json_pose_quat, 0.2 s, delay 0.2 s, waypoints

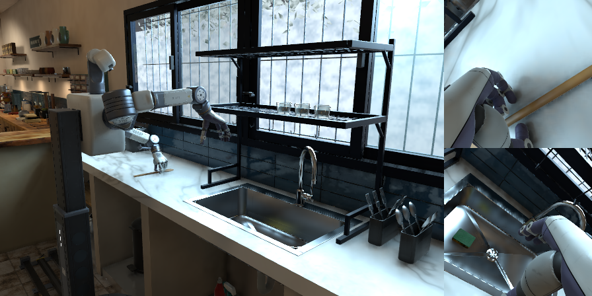R 340 -498 354, 0 0 -100, 100 0 0, 96, tips 15 -12 123, 21 106 124, 4 106 125, -13 107 122, -28 104 102. L 531 285 -4, 0 1 -100, 6 100 1, 18, tips 17 -24 106, 17 -70 107, 6 -44 74, -10 -40 66, -22 -39 60. Base. Camera -598 -1632 630, 64 74 -21, 75 -66 0
{"right": {"position": [0.340, -0.498, 0.354], "rotation": [0.000, 0.707, 0.707, 0.000], "gripper": 0.096, "thumb": [0.015, -0.012, 0.123], "index": [0.021, 0.106, 0.124], "middle": [0.004, 0.106, 0.125], "ring": [-0.013, 0.107, 0.122], "little": [-0.028, 0.104, 0.102]}, "left": {"position": [0.531, 0.285, -0.004], "rotation": [0.001, -0.032, -0.999, -0.003], "gripper": 0.018, "thumb": [0.017, -0.024, 0.106], "index": [0.017, -0.070, 0.107], "middle": [0.006, -0.044, 0.074], "ring": [-0.010, -0.040, 0.066], "little": [-0.022, -0.039, 0.060]}, "base": [0.000, 0.000, 0.000]}

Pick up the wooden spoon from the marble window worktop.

{"left": {"gripper": 0.010, "thumb": [0.018, -0.028, 0.106], "index": [0.018, -0.062, 0.108], "little": [-0.021, -0.039, 0.059]}}
